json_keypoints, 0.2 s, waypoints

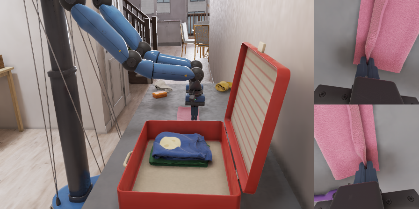R 594 -101 35, -5 0 -100, 100 0 -5, 5. L 594 100 34, -5 0 -100, -100 0 5, 5. Base. Camera 580 -1453 574, -12 94 -32, 99 11 -4
{"right": {"points": [599.7, -100.3, 155.1, 581.8, -100.5, 35.8, 606.3, -100.5, 34.7]}, "left": {"points": [599.8, 99.6, 154.3, 581.9, 100.0, 35.0, 606.4, 99.9, 33.9]}, "base": [0.0, 0.0, 0.000]}

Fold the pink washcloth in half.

{"right": {"points": [604.3, -99.9, 151.9, 571.6, -99.9, 33.2, 627.1, -99.9, 30.9]}, "left": {"points": [604.3, 99.9, 151.8, 571.1, 99.3, 33.2, 626.6, 99.4, 30.7]}, "base": [0.0, -0.1, 0.000]}
